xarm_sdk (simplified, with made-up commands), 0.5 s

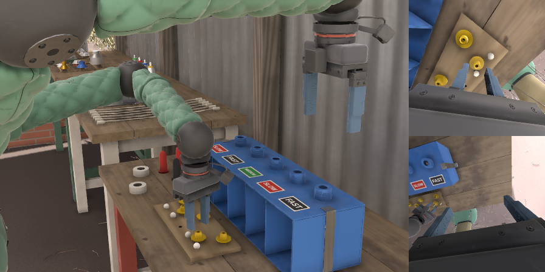R 721 -439 399, 0 0 -100, 0 -100 0, 110. L 611 -85 64, 0 0 -100, -93 -37 0, 35. Base. Camera 237 -1101 611, 35 89 -29, 93 -37 -2
right.set_servo_cartesian([720.9, -439.1, 399.4, -179.9, 0.1, 0.0])
right.set_gripper_position(850)
left.set_servo_cartesian([611.4, -84.8, 63.7, 180.0, -0.2, -68.1])
left.set_gripper_position(273)
base.move(0.0, 0.0, 0.0)

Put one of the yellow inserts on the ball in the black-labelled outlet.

right.set_servo_cartesian([721.0, -439.2, 399.2, -179.9, 0.1, 0.0])
left.set_servo_cartesian([610.7, -84.8, 55.6, 180.0, -0.1, -69.6])
base.move(0.1, 0.0, 0.0)
